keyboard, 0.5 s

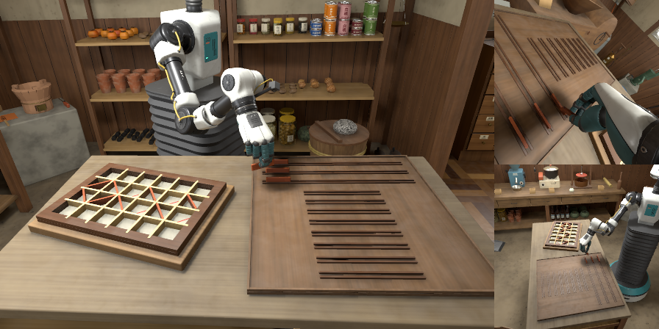R 32 457 815, 5 100 5, 41 3 -91, 0, tips 15 39 125, 21 55 125, 5 54 124, -9 38 59, -21 38 55. Base. Camera 531, -1 50 87, 100 3 0

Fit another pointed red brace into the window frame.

> a90 f1 s50 i2 q15 l1 x1
